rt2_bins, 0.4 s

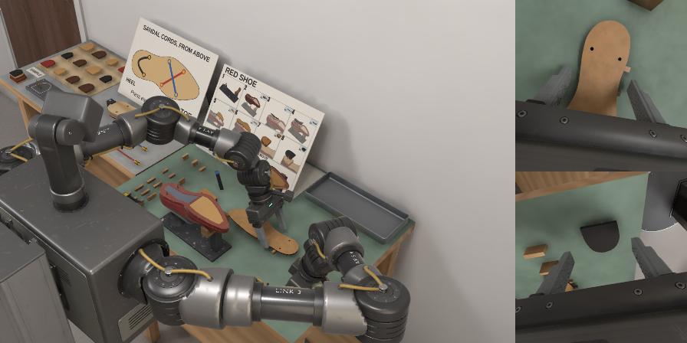R 409 -311 873, 0 31 -95, -100 0 0, 82. L 565 -118 832, 2 -35 -94, -100 -7 1, 80. Camera -370 -816 2063, 59 48 -65, 64 -77 1

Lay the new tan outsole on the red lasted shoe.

0 128 128 128 128 128 128 65 128 125 120 128 128 128 70
